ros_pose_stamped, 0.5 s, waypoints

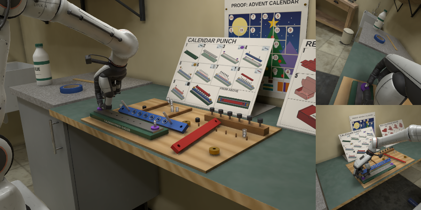R 537 242 896, -10 7 -99, 27 96 4, 6, tips 25 46 155, 25 83 157, 9 64 90, -14 60 80, -31 59 72. Base. Camera -57 -750 1229, 63 72 -28, 74 -67 -5
pose: {position: {x: 0.5369, y: 0.2420, z: 0.8960}, orientation: {x: -0.136, y: -0.989, z: -0.029, w: 0.057}}
gripper: {position: 0.0062}
thumb: {thumb_x: 0.0246, thumb_y: 0.0461, thumb_z: 0.1551}
index: {index_x: 0.0254, index_y: 0.0830, index_z: 0.1570}
middle: {middle_x: 0.0090, middle_y: 0.0641, middle_z: 0.0896}
ring: {ring_x: -0.0140, ring_y: 0.0602, ring_z: 0.0796}
little: {little_x: -0.0314, little_y: 0.0594, little_z: 0.0725}
base: {forward: 0.0000, left: 0.0000, turn_left: 0.000}

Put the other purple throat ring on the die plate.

pose: {position: {x: 0.5368, y: 0.2423, z: 0.8928}, orientation: {x: -0.136, y: -0.989, z: -0.029, w: 0.056}}
gripper: {position: 0.0000}
thumb: {thumb_x: 0.0256, thumb_y: 0.0501, thumb_z: 0.1531}
index: {index_x: 0.0264, index_y: 0.0790, index_z: 0.1550}
middle: {middle_x: 0.0090, middle_y: 0.0641, middle_z: 0.0900}
ring: {ring_x: -0.0143, ring_y: 0.0605, ring_z: 0.0794}
little: {little_x: -0.0309, little_y: 0.0594, little_z: 0.0725}
base: {forward: 0.0001, left: -0.0001, turn_left: 0.000}
